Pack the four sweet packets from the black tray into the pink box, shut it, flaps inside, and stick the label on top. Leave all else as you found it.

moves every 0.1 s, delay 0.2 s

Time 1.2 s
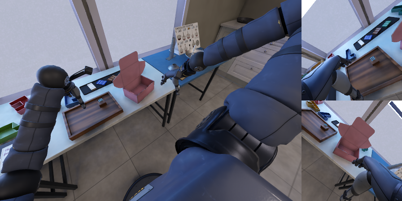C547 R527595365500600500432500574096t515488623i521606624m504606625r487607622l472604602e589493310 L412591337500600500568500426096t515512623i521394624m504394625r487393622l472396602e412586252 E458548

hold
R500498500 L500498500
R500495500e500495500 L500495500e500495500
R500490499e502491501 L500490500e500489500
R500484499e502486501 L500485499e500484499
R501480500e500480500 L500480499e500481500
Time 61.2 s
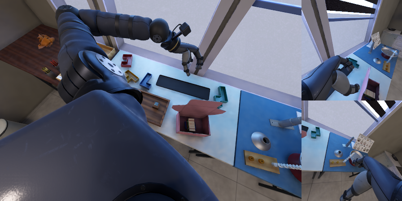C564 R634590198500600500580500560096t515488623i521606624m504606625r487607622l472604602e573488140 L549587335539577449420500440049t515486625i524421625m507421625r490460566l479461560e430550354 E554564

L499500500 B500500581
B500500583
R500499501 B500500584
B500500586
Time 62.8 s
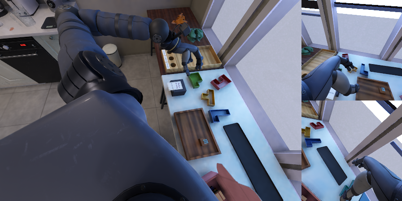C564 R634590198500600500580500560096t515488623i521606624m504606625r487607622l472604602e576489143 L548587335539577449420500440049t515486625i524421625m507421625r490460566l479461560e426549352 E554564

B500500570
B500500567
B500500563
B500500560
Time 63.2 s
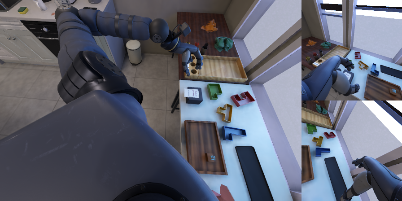C564 R634590198500600500580500560096t515488623i521606624m504606625r487607622l472604602e576489142 L548587335539577449420500440049t515486625i524421625m507421625r490460566l479461560e427549353 E554564

B500500556
B500500552
R500500499 B500500547
L501499499 B500500543
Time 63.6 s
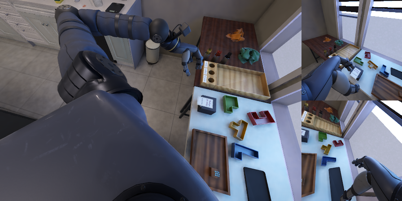C564 R634590198500600500580500560096t515488623i521606624m504606625r487607622l472604602e573489140 L548587335539577449420500440049t515486625i524421625m507421625r490460566l479461560e430549354 E554564

B500500539
R500500499 B500500534
B500500529
B500500524
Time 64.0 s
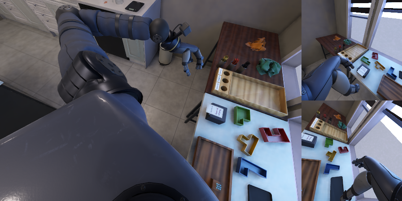C564 R634590198500600500580500560096t515488623i521606624m504606625r487607622l472604602e574488141 L549586335539577449420500440049t515486625i524421625m507421625r490460566l479461560e429550354 E554564

B500500519
R500500499 B500500514
L501500499 B500500509
R500500499
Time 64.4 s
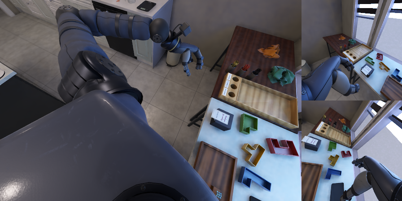C564 R634590198500600500580500560096t515488623i521606624m504606625r487607622l472604602e573488140 L549586335539577449420500440049t515486625i524421625m507421625r490460566l479461560e430550354 E554564

B498500496
L500500500 B493500486
B488501476
R498499497 B483501466
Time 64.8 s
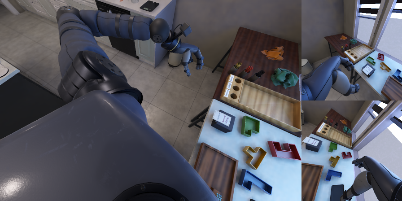C564 R633590197500600500580500560096t515488623i521606624m504606625r487607622l472604602e572488139 L549587334538577449420500440049t515486625i524421625m507421625r490460566l479461560e431550354 E554564

R497499496 L499499497 B478501458
B474502450
L499499499 B470502442
R499499499 B467502436
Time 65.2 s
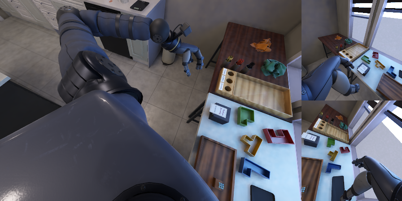C564 R633590197500600500580500560096t515488623i521606624m504606625r487607622l472604602e569488138 L549587335538577449420500440049t515486625i524421625m507421625r490460566l479461560e432550355 E554564

R499499499 L499499499 B464503432
B462503426
B460503424
B459503422
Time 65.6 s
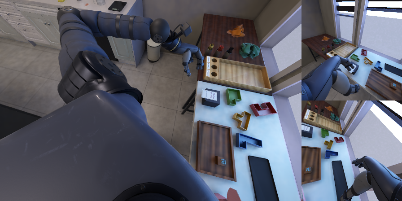C564 R633590197500600500580500560096t515488623i521606624m504606625r487607622l472604602e568487137 L549587334538577449420500440049t515486625i524421625m507421625r490460566l479461560e432551355 E554564

R499499500 B459503421
B460503422
B461503424
L500501501 B463503427
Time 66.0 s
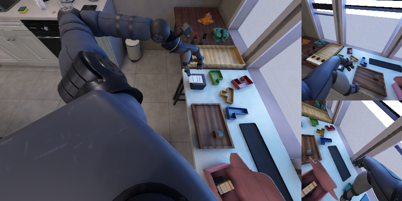C564 R633590197500600500580500560096t515488623i521606624m504606625r487607622l472604602e568487138 L549586334538577449420500440049t515486625i524421625m507421625r490460566l479461560e433551356 E554564

B465503432
R500500501 B468503439
B471502446
R500500502 L499500502 B476502455
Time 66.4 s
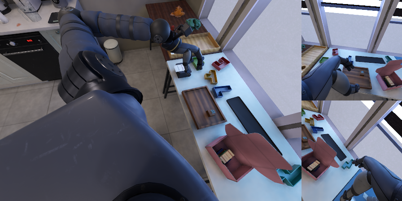C564 R633590197500600500580500560096t515488623i521606624m504606625r487607622l472604602e569487139 L549587334538577449420500440049t515486625i524421625m507421625r490460566l479461560e433551356 E554564

B480502463
R501500503 B485501470
L501501502 B490501480
B495501489
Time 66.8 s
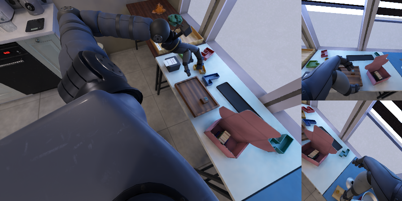C564 R633590197500600500580500560096t515488623i521606624m504606625r487607622l472604602e572488140 L549586335539577449420500440049t515486625i524421625m507421625r490460566l479461560e432550355 E554564

R501501503
hold
R501500501 L500500501
hold
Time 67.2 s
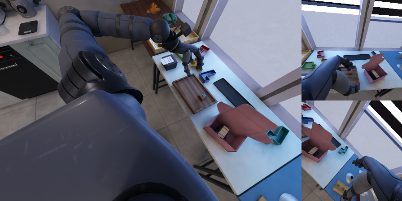C564 R633590197500600500580500560096t515488623i521606624m504606625r487607622l472604602e573488140 L549587335539577449420500440049t515486625i524421625m507421625r490460566l479461560e431550355 E554564

hold
hold
hold
hold
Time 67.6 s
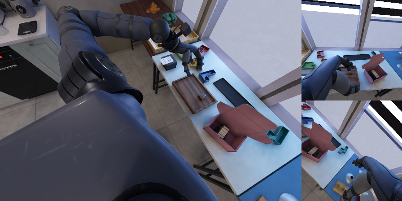C564 R634590197500600500580500560096t515488623i521606624m504606625r487607622l472604602e573488141 L549586335539577449420500440049t515486625i524421625m507421625r490460566l479461560e431550355 E554564

B500500500
R500501500 L500501500
R500504500e500504500 L500504500e500504500
R500509500e500508501 L500509500e500509500
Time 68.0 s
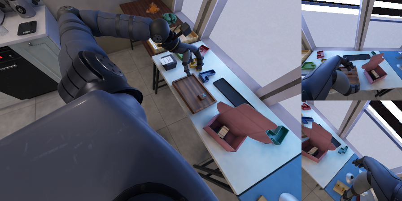C564 R633590197500600500580500560096t515488623i521606624m504606625r487607622l472604602e573488141 L549586335539577449420500440049t515486625i524421625m507421625r490460566l479461560e430550355 E554564

R500513500e499513501 L500513500e500514500
R500517500e499517500 L500517500e500518500
R500521500e500521499 L500520500e500521500
R500524500e501527495 L500524500e500522500
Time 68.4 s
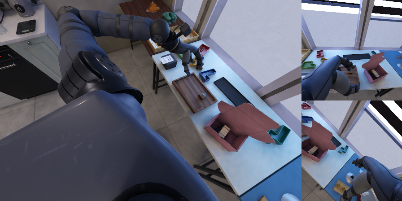C564 R634590197500600500580500560096t515488623i521606624m504606625r487607622l472604602e573488141 L549587335539577449420500440049t515486625i524421625m507421625r490460566l479461560e431550355 E554564

R500526500e502530492 L500526500e500522500
R500523500e501525496 L500523499e500521500
R500521500e500523498 L500521500e500520500
R499521500e500522499 L500521500e500521500
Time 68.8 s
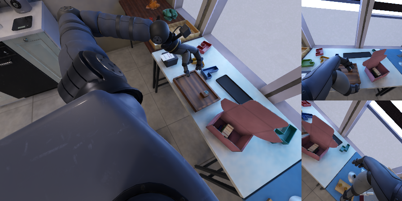C564 R634592197500600500580500560096t515488623i521606624m504606625r487607622l472604602e574492138 L549588335539577449420500440049t515486625i524421625m507421625r490460566l479461560e431552355 E554564

R499519501e500519501 L500519501e500520500
R500519501e500520500 L500520500e500520500
R500519500e500519501 L500520500e500520500
R500519499e500518501 L500519499e500520500
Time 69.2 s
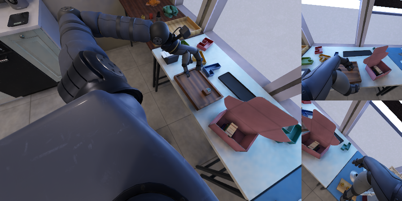C564 R633592197500600500580500560096t515488623i521606624m504606625r487607622l472604602e574491138 L549588335539577449420500440049t515486625i524421625m507421625r490460566l479461560e431551355 E554564

R500519500e500518500 L500518500e500519500
R500519500e500519500 L499518500e500519500
R500519500e499519501 L499519500e500519500
R500520500e499520501 L500521500e500520500
